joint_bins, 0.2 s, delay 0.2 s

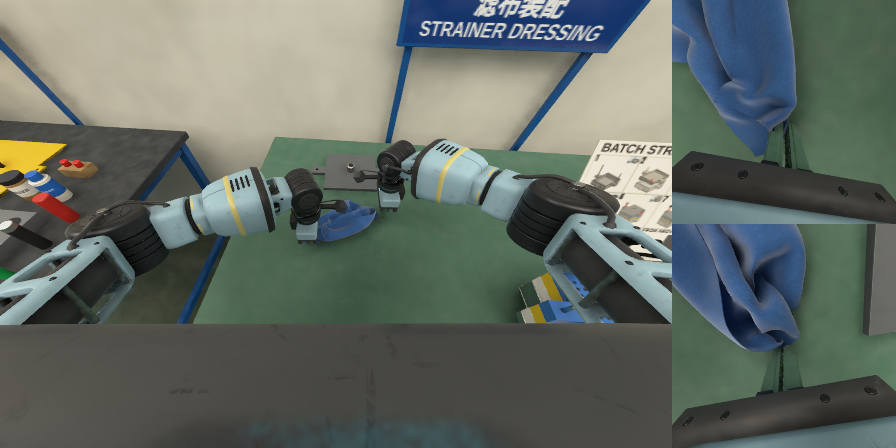R joints 92 18 -91 60 -101 76 -45, 590 -144 14, 0 1 -100, 100 -2 0, 2. L joints 84 20 -85 85 66 -84 -25, 490 68 14, 1 -1 -100, -100 1 -1, 5. Torso joints 461. Base. Head 0 54. Camera 151 0 568, 58 0 -81, 0 -100 0

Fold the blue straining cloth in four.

128 128 128 128 128 128 128 7 128 128 128 128 129 128 128 6 128 128 128 128 128 128
